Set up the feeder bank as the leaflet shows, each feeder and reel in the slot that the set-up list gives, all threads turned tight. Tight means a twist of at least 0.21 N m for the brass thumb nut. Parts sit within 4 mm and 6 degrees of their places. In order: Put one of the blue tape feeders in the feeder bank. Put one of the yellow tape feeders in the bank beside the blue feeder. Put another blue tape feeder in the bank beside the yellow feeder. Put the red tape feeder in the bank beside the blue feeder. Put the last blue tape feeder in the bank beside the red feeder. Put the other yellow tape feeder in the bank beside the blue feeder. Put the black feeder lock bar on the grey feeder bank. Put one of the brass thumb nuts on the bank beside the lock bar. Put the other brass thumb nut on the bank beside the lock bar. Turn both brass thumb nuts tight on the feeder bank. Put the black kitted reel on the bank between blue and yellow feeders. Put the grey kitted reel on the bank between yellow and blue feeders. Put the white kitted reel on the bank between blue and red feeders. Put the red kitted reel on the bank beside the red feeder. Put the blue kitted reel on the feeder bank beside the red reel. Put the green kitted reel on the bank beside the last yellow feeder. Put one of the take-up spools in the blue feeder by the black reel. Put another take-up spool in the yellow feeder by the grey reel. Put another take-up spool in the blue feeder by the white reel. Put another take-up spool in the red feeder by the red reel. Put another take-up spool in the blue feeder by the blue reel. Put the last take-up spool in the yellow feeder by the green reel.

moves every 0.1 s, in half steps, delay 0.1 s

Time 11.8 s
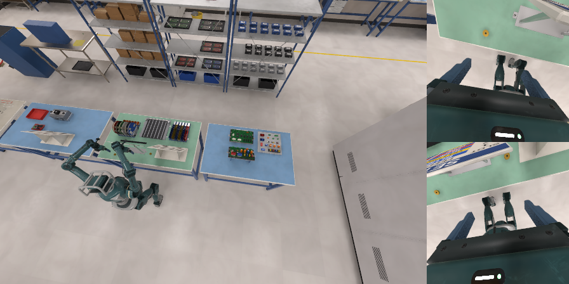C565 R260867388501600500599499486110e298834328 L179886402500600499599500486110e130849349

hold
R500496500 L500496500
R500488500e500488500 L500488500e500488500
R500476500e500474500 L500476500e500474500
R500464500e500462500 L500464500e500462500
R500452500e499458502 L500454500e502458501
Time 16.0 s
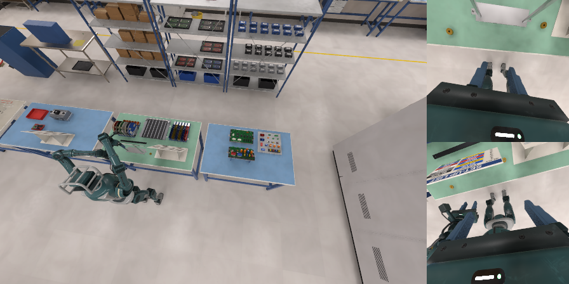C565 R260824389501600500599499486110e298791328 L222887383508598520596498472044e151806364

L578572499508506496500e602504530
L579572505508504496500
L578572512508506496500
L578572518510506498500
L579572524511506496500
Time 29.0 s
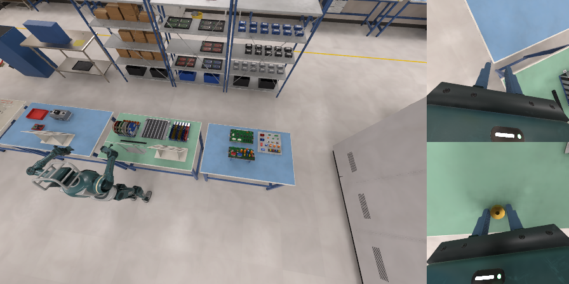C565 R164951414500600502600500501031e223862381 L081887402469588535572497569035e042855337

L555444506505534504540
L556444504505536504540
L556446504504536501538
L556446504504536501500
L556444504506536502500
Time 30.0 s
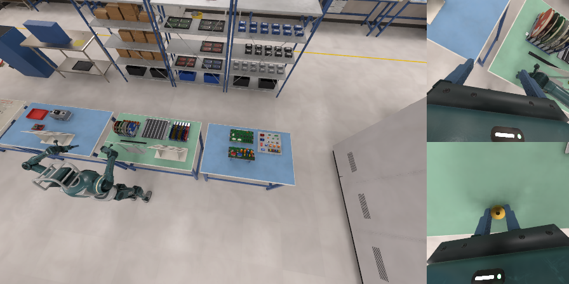C565 R164951414500600502600500501029e223861381 L112856405497584555600498509100e049834348

R506458492 L550452502506530502500
R526444472500502500500 L537464502504524501500
R545440449 L526476500503516500500
R556438438500504500500 L513488500500508500500
R559438435497504500500
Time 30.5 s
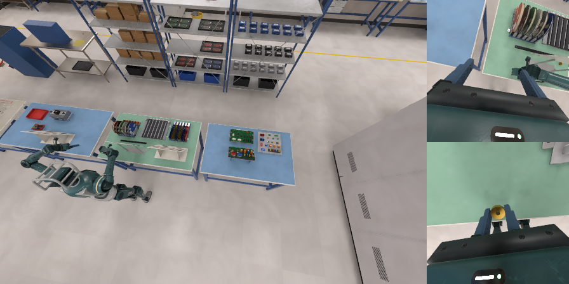C565 R170939406500600503600500500029e235848381 L122847405508582557599499487100e053829350

R562436434497504500500
R565436437498504499500
R568438442498504499500e573438464
R571438445498504499500
R573438449497504500500
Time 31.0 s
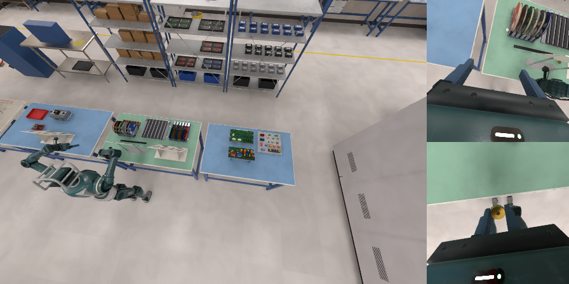C565 R185924392500600503600500496029e251835375 L122846405508582557599500487100e053829350

R576436451500506500500
R578436455
R580436459498504499500e584468426
R582438464497504500500e582478420
R585438466498504499500e582488412
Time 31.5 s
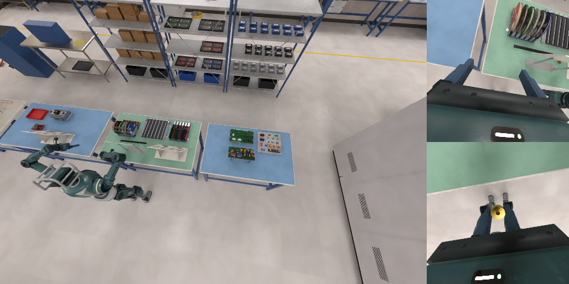C565 R207906379499600503600501492029e277823354 L122847405508582557599500487100e053829350

R587438470498504499500e581500408
R587438473498504499500e575510406
R584440476498504499500e565518411
R579446479498504499500e553522419
R561460485498504499500e537520440
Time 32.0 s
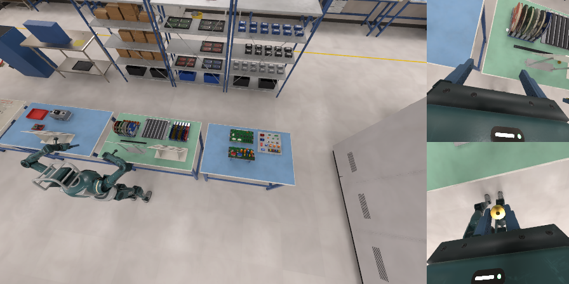C565 R227892372499600503599501489029e293825335 L122846405508582557599500487100e053829350

R540474492
R521486497
hold
hold
hold
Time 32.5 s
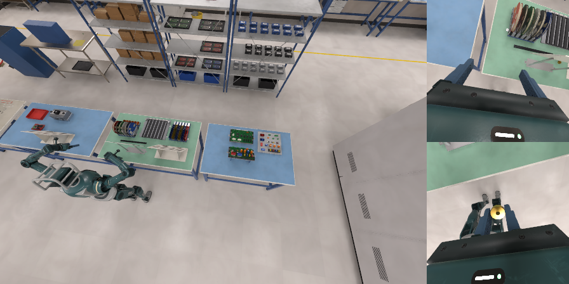C565 R236885370500600502599500487029e298829325 L122846406508582557599500487100e053829350

B500500498
B501498494
B501495487
B502492480
B502489473
